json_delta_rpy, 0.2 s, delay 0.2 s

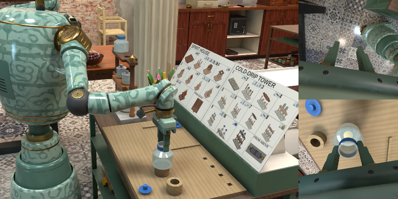R 128 -658 901, 1 -1 -100, 46 89 -1, 42. L 372 398 1085, 0 0 -100, -41 -91 0, 41. Base. Camera -728 -1352 1520, 69 62 -37, 68 -74 2

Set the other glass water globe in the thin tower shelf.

{"right": {"position": {"x": 3.4, "y": 0.9, "z": 27.3}, "grip": 0.32}}
